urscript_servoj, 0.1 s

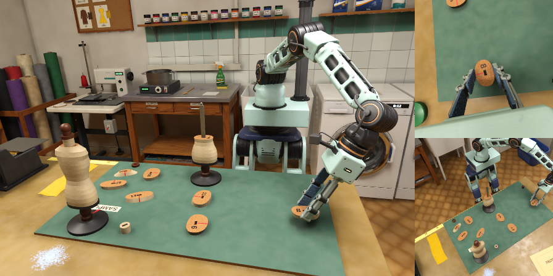R joints -20 61 8 62 -36 72 125, 633 126 62, 4 -47 -88, -100 -9 0, 47. Torso joints 427. Base. Camera 1316 48 517, -90 -24 -36, -24 97 -5
servoj([-0.3421, 1.0636, 0.1375, 1.0785, -0.6199, 1.2492, 2.1792])
rq_move(167)
set_torso([0.427])
set_base([0.000, 0.000, 0.0000])

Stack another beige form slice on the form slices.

servoj([-0.2998, 0.8965, 0.1777, 1.2419, -0.6673, 1.2132, 2.0827])
rq_move(185)
set_base([0.000, 0.000, 0.0001])
